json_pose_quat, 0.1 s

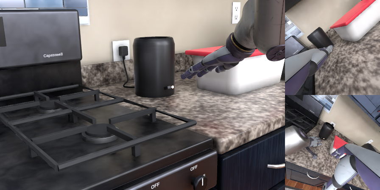R 472 -136 257, 0 0 -100, 100 5 0, 106, tips 16 -12 136, 28 115 137, 5 116 138, -18 116 134. L 621 16 53, 14 1 -99, -99 -6 -14, 34, tips 61 -114 82, 33 -159 106, 5 -170 111, -22 -161 106. Camera -15 505 255, 89 -38 -24, -40 -92 -3
{"right": {"position": [0.472, -0.136, 0.257], "rotation": [0.000, 0.689, 0.725, 0.000], "gripper": 0.106, "thumb": [0.016, -0.012, 0.136], "index": [0.028, 0.115, 0.137], "middle": [0.005, 0.116, 0.138], "ring": [-0.018, 0.116, 0.134]}, "left": {"position": [0.621, 0.016, 0.053], "rotation": [0.051, -0.727, 0.683, -0.049], "gripper": 0.034, "thumb": [0.061, -0.114, 0.082], "index": [0.033, -0.159, 0.106], "middle": [0.005, -0.170, 0.111], "ring": [-0.022, -0.161, 0.106]}}

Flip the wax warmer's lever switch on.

{"done": true}
